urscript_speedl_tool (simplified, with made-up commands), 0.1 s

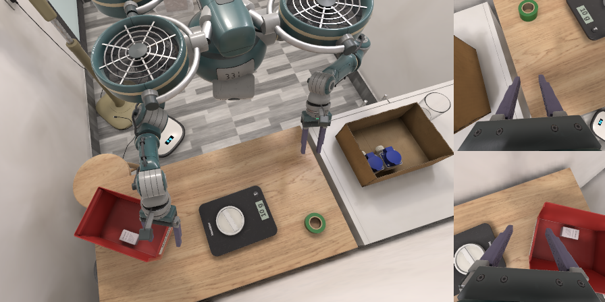R -215 726 38, -8 88 -47, -99 0 17, 71. L 239 777 324, 2 85 -53, -100 0 -3, 40. Camera 838, -5 92 39, 100 6 0

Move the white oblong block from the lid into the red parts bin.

right: speedl(in_tool([0.005, -0.145, -0.014, 0.10, 0.06, -0.18]), a=5)
right: rq_move(29)
left: speedl(in_tool([0.000, 0.000, 0.000, 0.00, 0.00, 0.00]), a=5)
left: rq_move(129)
